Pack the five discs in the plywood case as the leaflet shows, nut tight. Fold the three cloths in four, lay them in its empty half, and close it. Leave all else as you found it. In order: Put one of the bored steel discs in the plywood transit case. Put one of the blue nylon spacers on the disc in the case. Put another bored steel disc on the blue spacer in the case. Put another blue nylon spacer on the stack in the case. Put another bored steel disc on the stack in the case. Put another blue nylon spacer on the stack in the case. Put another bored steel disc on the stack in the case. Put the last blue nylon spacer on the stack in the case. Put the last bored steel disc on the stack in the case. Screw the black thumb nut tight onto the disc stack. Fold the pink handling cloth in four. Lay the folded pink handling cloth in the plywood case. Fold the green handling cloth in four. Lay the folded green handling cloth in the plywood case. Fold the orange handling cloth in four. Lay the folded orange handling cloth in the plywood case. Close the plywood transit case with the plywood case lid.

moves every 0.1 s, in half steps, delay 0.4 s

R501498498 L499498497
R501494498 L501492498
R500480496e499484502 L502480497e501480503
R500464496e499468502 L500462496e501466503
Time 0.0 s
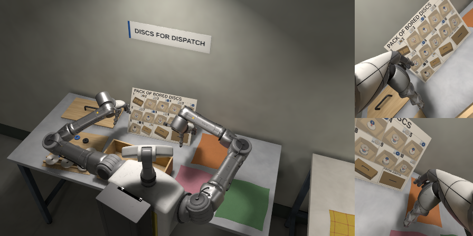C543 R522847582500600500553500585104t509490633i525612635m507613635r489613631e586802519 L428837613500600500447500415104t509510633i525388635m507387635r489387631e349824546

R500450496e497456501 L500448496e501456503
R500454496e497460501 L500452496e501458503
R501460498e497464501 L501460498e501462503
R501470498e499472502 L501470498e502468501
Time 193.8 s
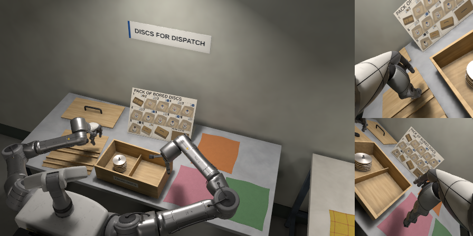C543 R498827520500600500503500600104t509490633i525612635m506613635r489613631e556782430 L391852584500600499468499405033t513484634i516415636m506453580r489457571e304819518

L440530553500494500500
L449538545503494499500e499508497
L467554529e503518495
L483564513
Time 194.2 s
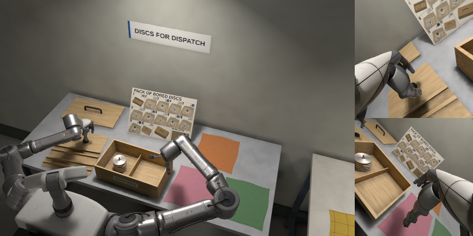C543 R498827520500600500503500600104t509490633i525612635m506613635r489613631e556782430 L377857597500600500472500404033t513483634i516416636m506453580r489457571e301819516

L495558501
L501542498
L502522497
hold
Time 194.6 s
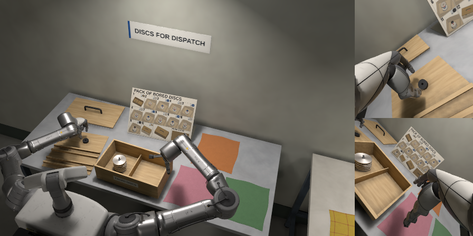C543 R498827520500600500503500600104t509490633i525612635m506613635r489613631e556782430 L367867606500600500475500403033t513484634i516415636m506453580r489457571e300822515

hold
hold
hold
hold
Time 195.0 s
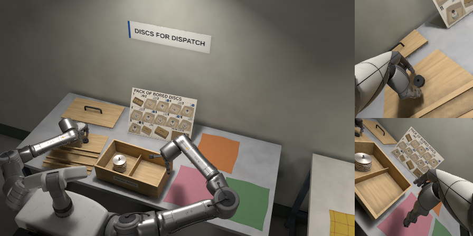C543 R498827520500600500503500600104t509490633i525612635m506613635r489613631e556782430 L367875606500600500475500403033t513484634i516415636m506453580r489457571e301825514

L502498497
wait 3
L500500500
L502502501
L502506501499502502500
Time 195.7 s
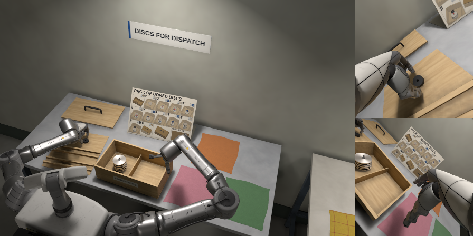C543 R498827520500600500503500600104t509490633i525612635m506613635r489613631e556782430 L367875606500600500475500403033t513484634i516415636m506453580r489457571e301825514

L502510501
L503512499500502500500
L501512498
L498510499
L498506499
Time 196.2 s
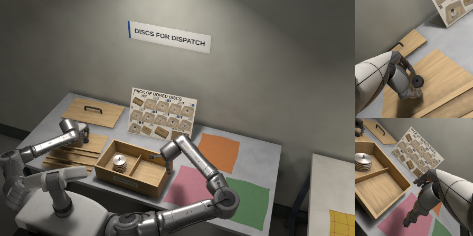C543 R498827520500600500503500600104t509490633i525612635m506613635r489613631e556782430 L368877606499600500474500403033t513484634i516415636m506453580r489457571e302826514

L499502497
hold
hold
hold
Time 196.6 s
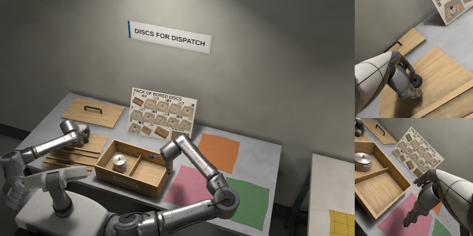C543 R498827520500600500503500600104t509490633i525612635m506613635r489613631e556782430 L368879606500600500474500404033t513484634i516415636m506453580r489457571e303827514

Lt501496500i500504500
Lt501493500i500507500
Lt502490501i500510500
Lt502490501i500511500
Lt501491500i500511500
Lt500500499i500502499
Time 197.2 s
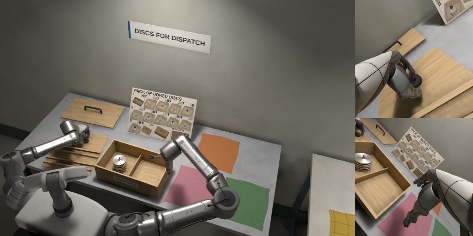C543 R498827520500600500503500600104t509490633i525612635m506613635r489613631e556782430 L368879606500600500474500403030t513482634i516418636m506453580r489457571e303827514

Lt500495498i501506498m500500499r500500499
Lt500490497i501510497m500500496r500500497
Lt501488497i501511497r500500497
Lt501488497i501512497m500500497r500500497
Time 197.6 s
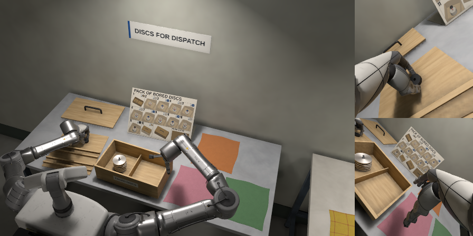C543 R498827520500600500503500600104t509490633i525612635m506613635r489613631e556782430 L368879606500600500474500403019t514474635i516425637m506453580r489457571e303827514

Lt501488498m500500497r500500497
Lt500488498m500500497r500500497
Lt501488498m500500497r500500497
L501496498t501488498m500500497r500499497
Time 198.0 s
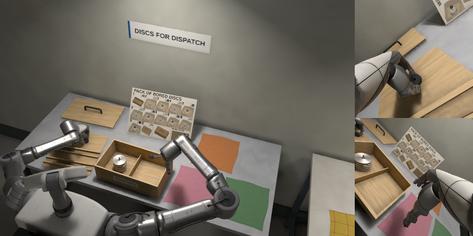C543 R498827520500600500503500600104t509490633i525612635m506613635r489613631e556782430 L368879606500600500474500403018t515474634i516426635m507453576r489457568e303827514

L501492498t501488498m500500497r500499497
L501486498t501488498m500500497r500499497
L499482497t501488497m500499497r500499498
L499480497t501488497
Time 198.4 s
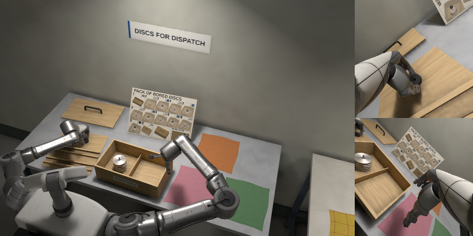C543 R498827520500600500503500600104t509490633i525612635m506613635r489613631e556782430 L368879606500600500474500403018t514474634i516426635m507453573r489457564e303827514

L499478497t501488497r500498499
L501474498t500488498m500499499
L500470500t500488498
L504462493t500488498
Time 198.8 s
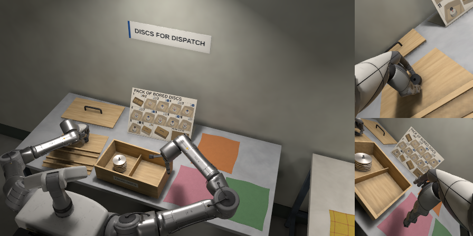C543 R498827520500600500503500600104t509490633i525612635m506613635r489613631e556782430 L368877606500600500474500403019t514474634i516426635m507452569r489455561e302826514

L513452485500502500500t500488497
L528448472500504500500t500488497
L542450459500506500500t500488497
L549456450498506499500t500488498e506486510
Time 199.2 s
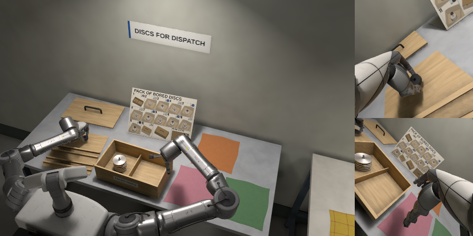C543 R498827520500600500503500600104t509490633i525612635m506613635r489613631e556782430 L368872606500600500474500403019t514474634i516426635m507451568r489453560e302824515

L552458449498506499500t500488498
L552460449499506502500t500488498
L553458447499506502500t500488497
L553460447498506499500t500488497
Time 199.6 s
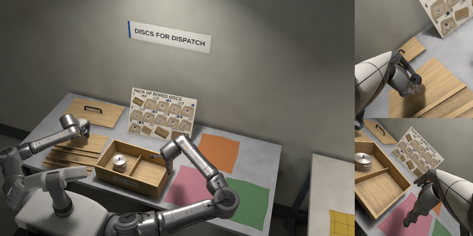C543 R498827520500600500503500600104t509490633i525612635m506613635r489613631e556782430 L375862600500600501471501404019t514474634i516426635m507451568r489453560e301820516

L553462447498506499500t500488497
L555466448498506499500t500488498
L555472448498506499500t500488498
L558480448t499488498
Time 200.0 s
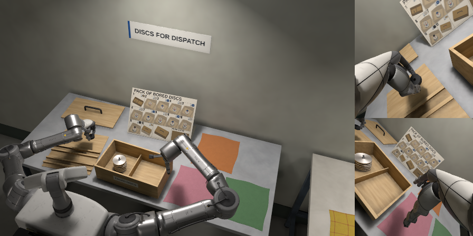C543 R498827520500600500503500600104t509490633i525612635m506613635r489613631e556782430 L386853590500600500467500406019t514474634i516426635m507451568r489453560e303818518

L560488447t499488497
L563492446t499488497e548506521
L561496445t499488497
L561498445t499488497
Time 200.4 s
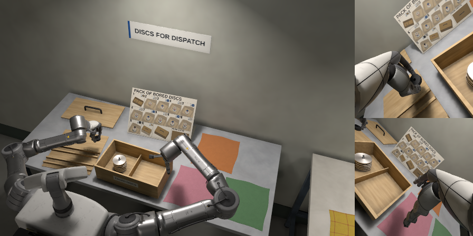C543 R498827520500600500503500600104t509490633i525612635m506613635r489613631e556782430 L398847579500600500463500407019t514474634i516426635m507451568r489453560e309819521

L563498446t499488497
L563498446t499488498
L563498446t499488498
L553508452t499488498
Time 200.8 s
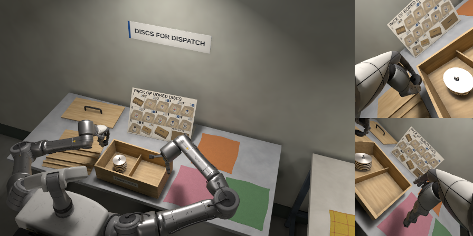C543 R498827520500600500503500600104t509490633i525612635m506613635r489613631e556782430 L409846570500600500463500407019t514474634i516426635m507451568r489453560e316820524

L539524465t499488497
L521534480t499488497
L507536492t499488497
L499526497t499488497
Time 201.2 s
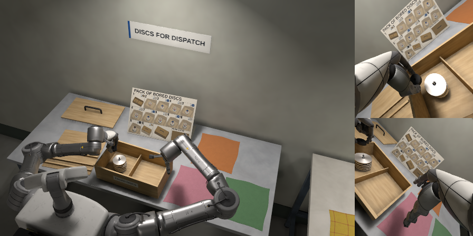C543 R498827520500600500503500600104t509490633i525612635m506613635r489613631e556782430 L425846557500600500463500407019t514474634i516426635m507451568r489453560e332824528

Lt499488497
L497500498t499488497
Lt498488498
Lt498488498
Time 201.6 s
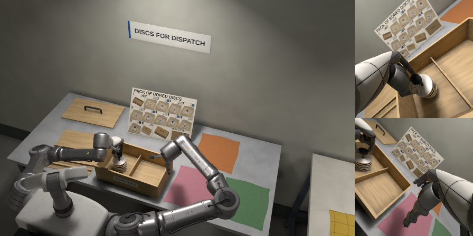C543 R498827520500600500503500600104t509490633i525612635m506613635r489613631e556782430 L429853554500600499463499407019t514474634i516426635m507451568r489453560e334829526

Lt498488498
Lt498488497
Lt498488497
Lt498488497
